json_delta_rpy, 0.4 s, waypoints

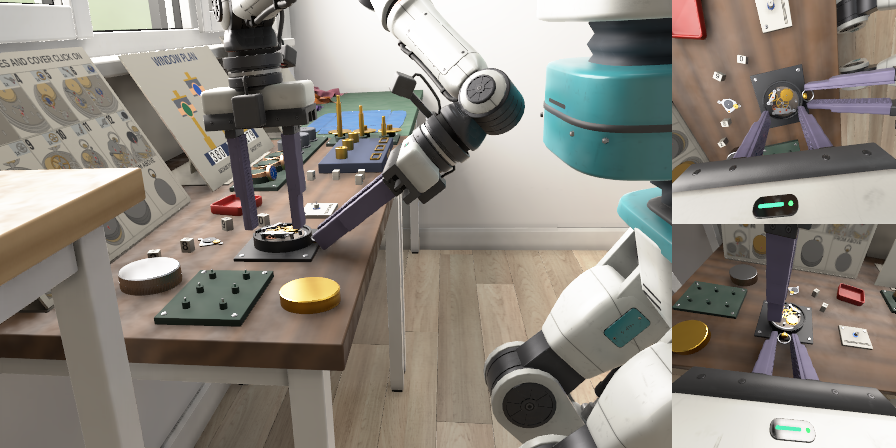R 432 61 19, 79 -6 -62, -7 -100 0, 24. L 497 76 45, -4 1 -100, -99 14 4, 52. Base. Camera 337 804 272, 11 -95 -31, -99 -9 -6

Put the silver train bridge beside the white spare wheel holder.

{"right": {"position": {"x": 0.2, "y": -0.1, "z": 0.3}, "rotation": {"roll": 0.1, "pitch": 0.0, "yaw": 0.0}, "grip": 0.11}, "left": {"position": {"x": -2.0, "y": -0.2, "z": -10.0}}}
